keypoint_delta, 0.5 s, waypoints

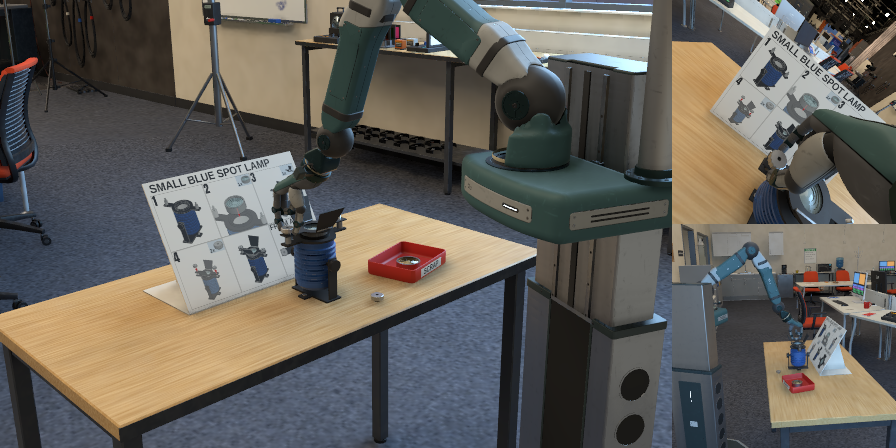R -114 568 1711, -8 99 -7, -69 -1 72, 17, tips 13 24 124, 15 69 126, 7 44 69. Base. Camera 745, -1 31 95, 100 2 0

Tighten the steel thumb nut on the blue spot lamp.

R487513436541475646510475600t501500501i500500500m500500504 B500500500
